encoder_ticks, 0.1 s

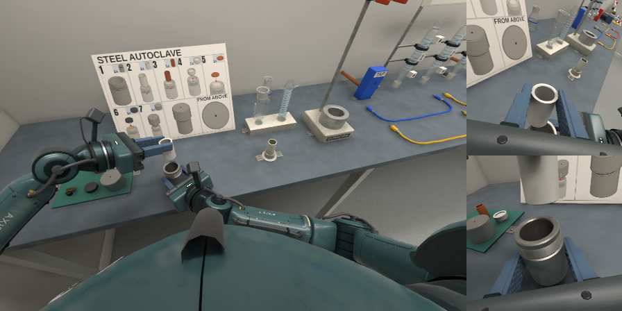R joints 27 13 -73 104 -26 -47 -122, 436 129 40, 76 57 -30, 60 -80 0, 49. L joints 13 50 -21 122 -102 41 -17, 462 134 147, 53 -77 -36, -78 -61 13, 33. Torso joints 428. Base. Head -7 49. Camera 107 -9 493, 65 -7 -76, -11 -99 0
2354,2191,1219,3228,1754,1517,665,49,2195,2620,1810,3435,893,2510,1859,33,428,0,0,2048,1973,2610

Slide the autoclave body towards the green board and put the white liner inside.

2353,2190,1220,3228,1751,1518,666,39,2137,2633,1833,3429,1018,2463,1645,25,429,0,0,2048,1973,2610
